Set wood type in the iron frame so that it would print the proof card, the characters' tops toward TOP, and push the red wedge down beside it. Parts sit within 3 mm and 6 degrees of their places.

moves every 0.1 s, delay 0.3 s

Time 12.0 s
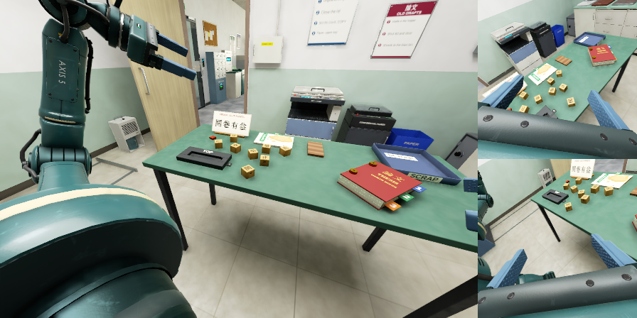C533 R576539286442546567579511560110e618576208 L469504370577540549533541415110e405550321

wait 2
L500502503499499499500
L500505506497498499500
L500509510494497498500
L500512514492496497500e504507503
L501516518490495496500e506509505
L502520521489495496500e506509505
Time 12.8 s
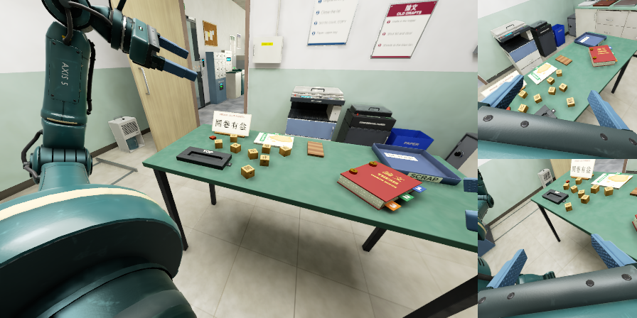C533 R576539286442546567579511560110e618576208 L469505371577541550535538414110e405550321

L504525523487494495500e507511505
L506528525485492495500e510512507
L509532527484492495500e512513508
L513536527483492496500e514514509
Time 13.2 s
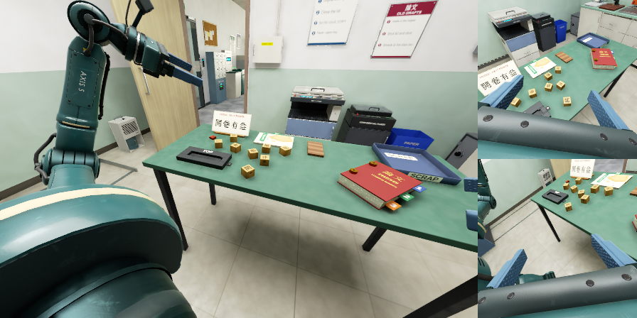C533 R576539286442546567579511560110e618576208 L470512379576544548543522412110e407553322

L517539527482491496500e515511510
L521541526481490497500e517510511
L525543524481491498500e520511512
L529545522482491500500e523510513
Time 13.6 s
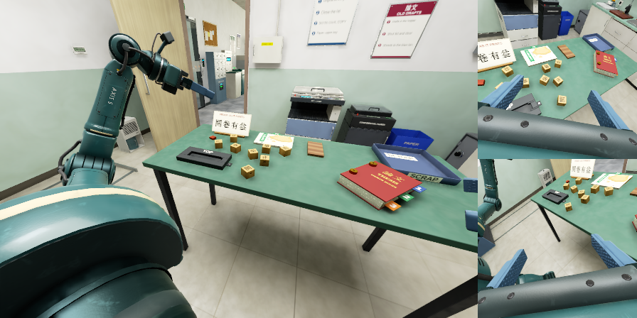C533 R576539286442546567579511560110e618576208 L474527391573551546554497416110e412559326

L533545520482491501500
L537544516483491502500
L539542513485490504500e526503513
L540540511487490506500e527500513
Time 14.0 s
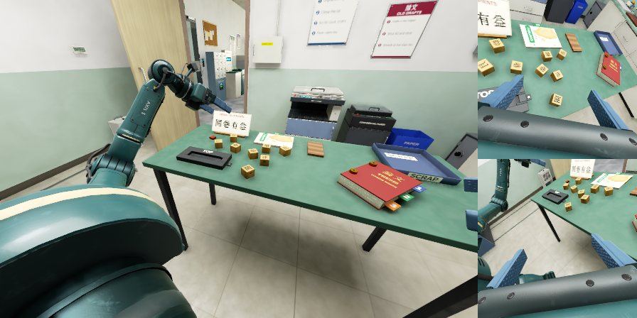C533 R576539286442546567579511560110e618576208 L486546401568561540565474428110e420563330

L540537508489491507500e528498512
L539533506491491507500e529496512
L537529505493491508500e529494511
L535525504496490509500e528492510
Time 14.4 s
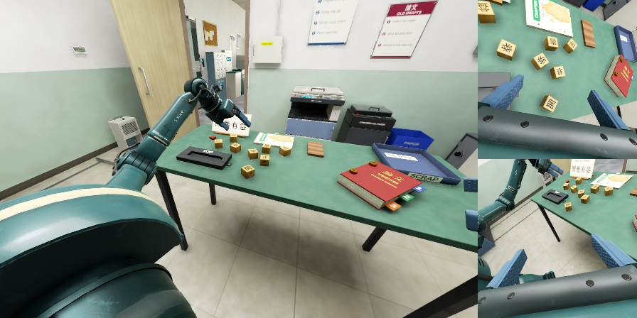C533 R576539286442546567579511560110e618576208 L502563406559573534576465445110e432565336

L532520503498491510500e527490508
L527516504500491510500e526488507
L523512505502491509500e524487506
L520508506504491508500e521486505
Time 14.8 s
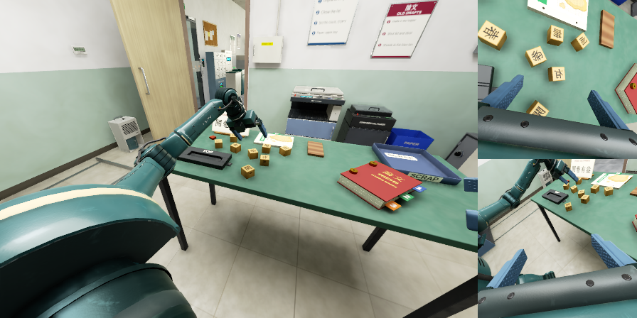C533 R576539286442546567579511560110e618576208 L518575408544583534586471459110e444562341

L517504506505492508500e520485504
L514500506506493507500e518486503
L511498506506493506500e516487502
L508497506506494506500e514489501
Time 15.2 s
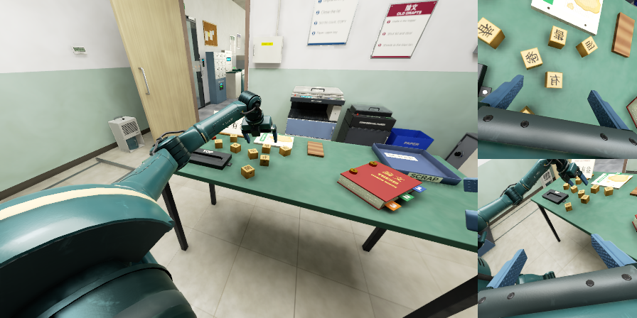C533 R576539286442546567579511560110e618576208 L527580411528587541594484470110e455557344

L506496507506495505500e513490501
L505496505505496504500e510493500
L503496504504497502500e505493500
L502497503503498502500
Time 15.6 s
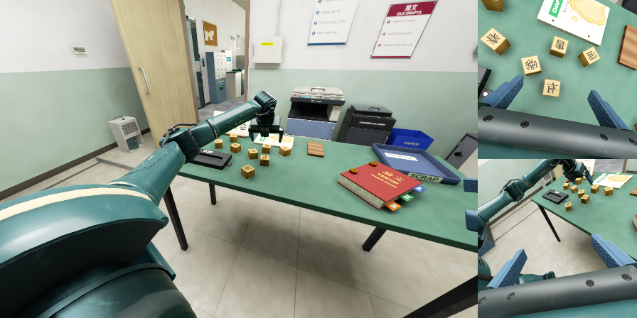C533 R576539286442546567579511560110e618576208 L532579413516585551597495478110e462551345

hold
hold
hold
L500506500501500500460
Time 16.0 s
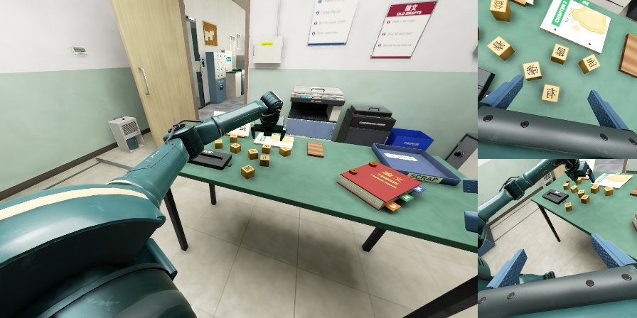C533 R576539286442546567579511560110e618576208 L533578415510582556598500482110e465549345

L500514500502500499460
L500526501503500499460
L500533501503499499465
L501529500503500499500
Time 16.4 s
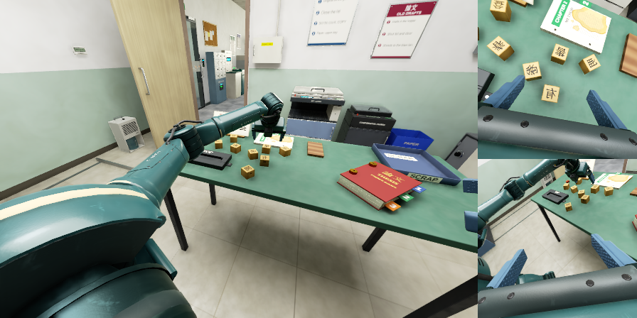C533 R576539286442546567579511560110e618576208 L533580415510582557598500482101e465549345

L501519500
L500509500501500500500
hold
hold
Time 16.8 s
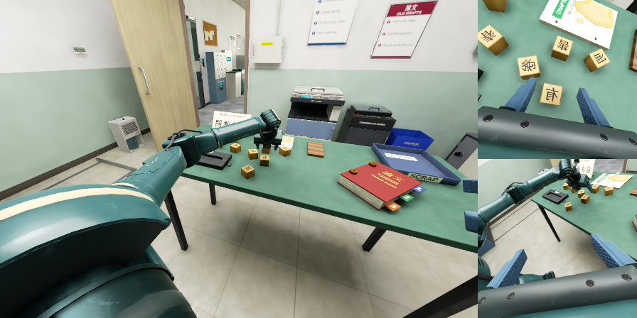C533 R576539286442546567579511560110e618576208 L533591415511579560598500482065e463555344

hold
L499507500
L498516501500499500500
L497525501
L498527501
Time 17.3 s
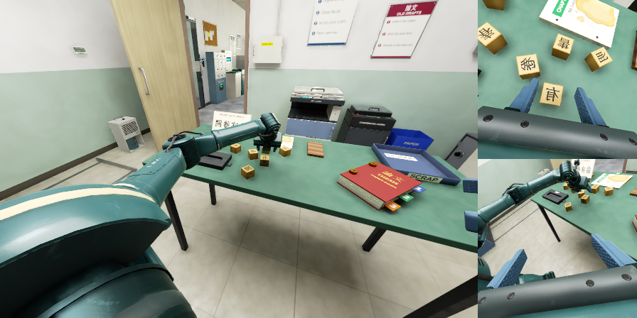C533 R576539286442546567579511560110e618576208 L533593415511579561598500483062e462556344

L499523500
L500515500
L500507499
L500502500
